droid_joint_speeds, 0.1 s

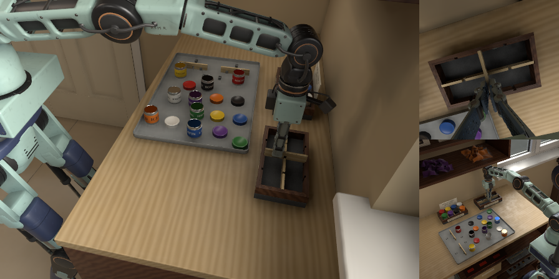R joints 5 74 19 31 -19 76 11, 734 -3 73, 1 -1 -100, -10 -99 1, 5. Torso joints 401. Base. Camera 613 -589 637, -7 72 -69, 99 12 3

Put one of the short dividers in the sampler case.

[0.00, 0.03, 0.00, 0.01, 0.00, -0.03, 0.00, 1.00, 0.000, 0.000, 0.000, 0.00]
